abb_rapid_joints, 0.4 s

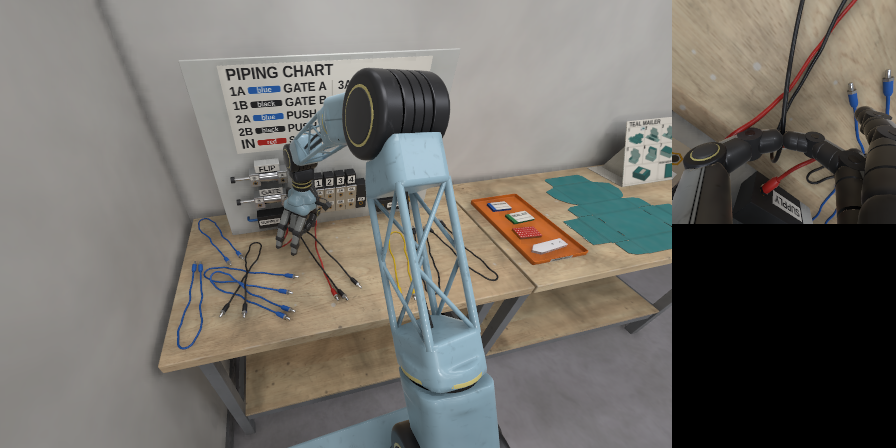R joints 3 36 12 91 -6 55 -121, 766 77 93, -4 3 -100, -65 75 5, 0, tips 0 -13 159, 30 95 176, 0 8 161, -30 98 175. Torso joints 468. Base. Head -16 40. Camera 22 180 750, 74 -21 -64, -28 -96 0
MoveAbsJ [2.9,35.8,11.9,91.5,-6.0,55.3,-120.5], vmax, fine, tool0;
g_MoveTo 0.0;
Set_thumb [0.0,-13.5,159.4];
Set_index [30.3,94.8,176.0];
Set_middle [0.0,7.7,160.9];
Set_ring [-30.3,98.1,175.0];
Set_torso [468.3];
Set_base [0.0,0.0,0.0];
Set_head [-16.1,40.0];

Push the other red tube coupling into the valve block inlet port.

MoveAbsJ [2.9,34.8,12.3,90.5,-5.8,57.5,-120.5], vmax, fine, tool0;
g_MoveTo 0.5;
Set_thumb [0.0,4.8,145.4];
Set_index [30.3,94.4,176.2];
Set_middle [0.0,-20.0,139.2];
Set_ring [-30.3,94.8,175.7];
Set_base [0.1,0.0,0.0];
